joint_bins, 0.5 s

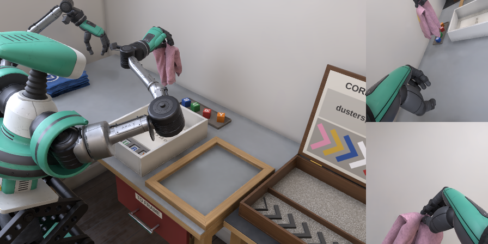R joints 129 38 -86 113 -162 68 -96, 659 -16 290, 82 13 -55, 54 8 84, 0, tips 10 37 123, 21 48 125, 2 51 128, -13 48 122, -28 49 110. L joints 108 70 -52 101 103 -89 -10, 539 288 186, 0 0 -100, -72 69 0, 31, tips 15 -24 124, 21 -70 125, 4 -70 126, -12 -70 121, -28 -72 109. Torso joints 88. Base. Camera -276 -1080 873, 58 59 -56, 72 -69 2

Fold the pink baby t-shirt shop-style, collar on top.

224 100 9 121 123 116 231 0 128 128 128 128 128 128 128 128 128 128 128 128 128 128 128 128 128 128 128 128 128 128 82 128 128 128 128 128 128 128 128 128 128 128 128 128 128 128 128 128 128 128
